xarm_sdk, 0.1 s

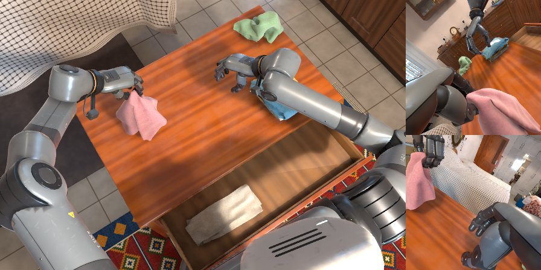R 562 -246 931, 7 25 -96, 96 26 14, 41, tips 16 18 123, 26 75 125, 6 76 125, -15 76 121. L 651 27 966, 1 -14 -99, -7 99 -14, 0, tips 18 -43 121, 25 -59 125, 6 -59 124, -13 -52 121. Base. Camera 144 73 1834, 32 -17 -93, -50 -86 -1
right.set_servo_cartesian([561.8, -246.3, 931.2, 171.8, -13.0, 106.9])
right.set_gripper_position(362)
right.move_thumb(16.4, 18.2, 123.3)
right.move_index(26.1, 75.5, 125.0)
right.move_middle(5.6, 75.7, 124.5)
right.move_ring(-15.1, 75.6, 121.3)
left.set_servo_cartesian([651.1, 26.8, 966.2, -172.2, 0.2, -176.1])
left.set_gripper_position(0)
left.move_thumb(17.9, -42.8, 121.3)
left.move_index(24.6, -59.1, 124.5)
left.move_middle(5.6, -58.9, 124.5)
left.move_ring(-13.0, -52.3, 121.1)
base.move(0.0, 0.0, 0.0)

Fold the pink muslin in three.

right.set_servo_cartesian([561.1, -246.4, 928.0, 171.9, -10.9, 107.4])
right.set_gripper_position(360)
right.move_thumb(16.5, 18.0, 123.3)
right.move_index(26.0, 74.7, 124.9)
right.move_middle(5.6, 74.9, 124.5)
right.move_ring(-15.1, 75.7, 121.3)
left.set_servo_cartesian([643.2, 27.0, 949.1, -172.9, 0.5, -176.7])
left.move_thumb(21.4, -67.4, 109.1)
left.move_index(22.6, -39.9, 116.3)
left.move_middle(5.6, -49.3, 120.4)
left.move_ring(-13.2, -53.2, 121.1)
